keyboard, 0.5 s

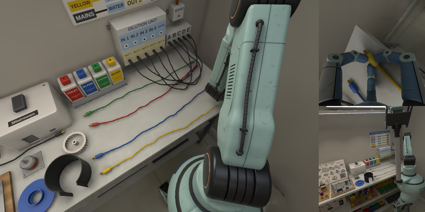R 361 688 470, 51 79 34, -65 61 -44, 16, tips 0 -17 132, 15 6 132, -13 5 132. Base. Head -32 58. Camera 695, 0 85 53, 100 0 0

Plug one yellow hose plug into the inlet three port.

> r3 x16 thumb 0 1 0 index -3 -2 -2 middle 3 -2 -2
